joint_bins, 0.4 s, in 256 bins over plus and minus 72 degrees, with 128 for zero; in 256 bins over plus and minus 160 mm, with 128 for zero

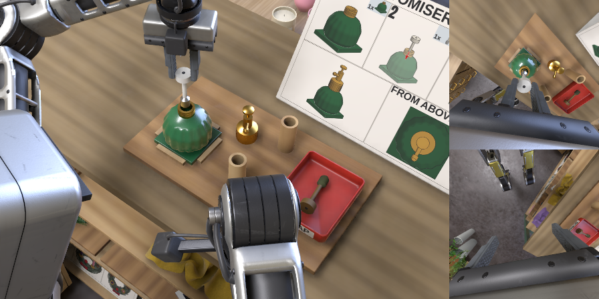R joints 117 6 -69 83 -64 115 -92, 341 19 261, 0 0 -100, 0 100 0, 110. L joints 11 109 13 95 -68 111 82, 316 475 201, 0 0 -100, 95 -30 0, 27. Torso joints 344. Camera 267 -225 883, 11 60 -79, 99 -16 1

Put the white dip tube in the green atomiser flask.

128 128 128 128 128 128 128 255 143 129 98 139 127 112 128 40 128
